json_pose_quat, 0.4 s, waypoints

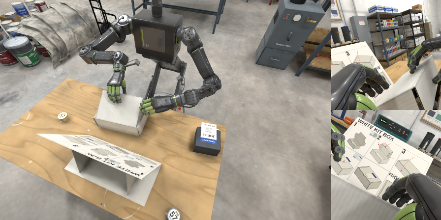R 520 2 141, 41 27 -87, 88 12 45, 51, tips 15 16 124, 21 80 125, 4 84 125, -12 83 122, -27 81 109. L 528 162 155, 2 -68 -73, -68 53 -51, 58, tips 15 -10 124, 21 -83 125, 4 -83 125, -12 -84 122, -28 -86 109. Base. Camera 974 425 767, -58 -22 -78, -37 93 1
{"right": {"position": [0.520, 0.002, 0.141], "rotation": [0.073, 0.618, 0.744, 0.244], "gripper": 0.051, "thumb": [0.015, 0.016, 0.124], "index": [0.021, 0.080, 0.125], "middle": [0.004, 0.084, 0.125], "ring": [-0.012, 0.083, 0.122], "little": [-0.027, 0.081, 0.109]}, "left": {"position": [0.528, 0.162, 0.155], "rotation": [0.125, 0.342, -0.865, 0.345], "gripper": 0.058, "thumb": [0.015, -0.010, 0.124], "index": [0.021, -0.083, 0.125], "middle": [0.004, -0.083, 0.125], "ring": [-0.012, -0.084, 0.122], "little": [-0.028, -0.086, 0.109]}, "base": [0.000, 0.000, 0.000]}

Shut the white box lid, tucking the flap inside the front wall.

{"right": {"position": [0.520, 0.001, 0.132], "rotation": [0.148, 0.589, 0.726, 0.322], "gripper": 0.029, "thumb": [0.015, 0.023, 0.124], "index": [0.021, 0.074, 0.125], "middle": [0.004, 0.079, 0.125], "little": [-0.027, 0.076, 0.109]}, "left": {"thumb": [0.015, -0.009, 0.124]}}
